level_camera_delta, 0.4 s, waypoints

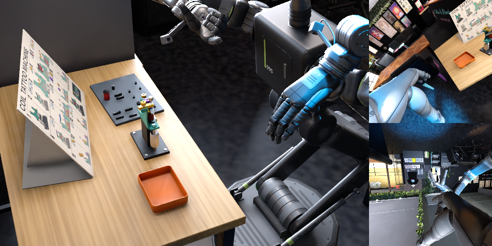R 38 501 1001, -19 -61 -77, 71 45 -54, 72, tips 15 -12 123, 16 106 124, 6 44 74, -10 40 66, -21 39 60. L 236 636 801, 0 100 0, 90 0 43, 96, tips 15 12 123, 21 -106 124, 4 -106 125, -13 -107 122, -28 -104 102. Base. Camera 1798, 0 62 78, 100 0 0

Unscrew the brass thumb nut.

R407503509498514391499t500500500i500500500m500500500r500500500l500500500 L500500500500500500500 B500500500
